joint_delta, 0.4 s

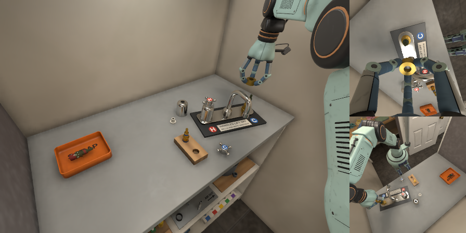R joints 43 28 61 8 82 -163, 427 -384 178, 0 0 -100, -49 87 0, 30, tips 0 -23 146, 19 11 146, -21 12 146. Torso joints 166. Base. Camera 122 237 490, 60 -48 -64, -59 -80 5

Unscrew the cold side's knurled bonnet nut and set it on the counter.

R407430586487475591485t500514494i480490489m520488489
